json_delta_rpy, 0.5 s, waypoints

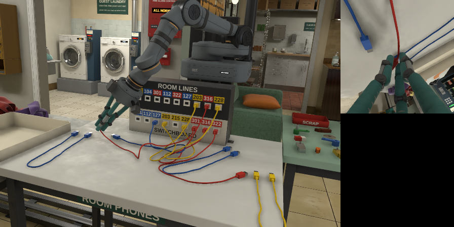R 516 -280 50, 12 -58 -81, 97 23 -3, 16. Base. Camera 1434 292 396, -92 -30 -26, -32 94 5

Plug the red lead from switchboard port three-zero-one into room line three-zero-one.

{"arm": {"position": {"x": 20.8, "y": 7.3, "z": 3.5}, "rotation": {"roll": -14.7, "pitch": -10.6, "yaw": -10.6}, "grip": 0.07}}
